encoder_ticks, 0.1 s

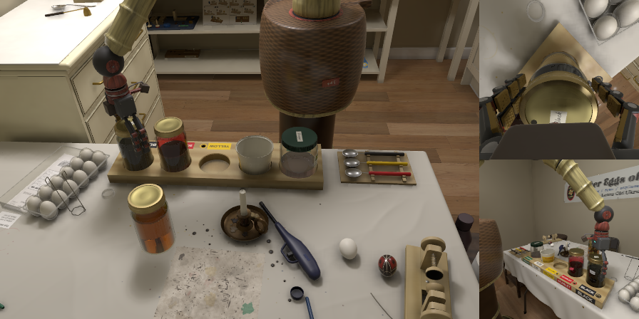R joints 71 55 27 56 0 43 -7, 258 -682 108, -1 1 -100, -90 -44 0, 117. Torso joints 358. Camera 1325 -535 837, -77 14 -63, 22 97 -6
2861,2671,2355,2688,2045,2532,1964,117,358

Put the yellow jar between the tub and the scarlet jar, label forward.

2861,2671,2356,2689,2045,2532,1964,116,358
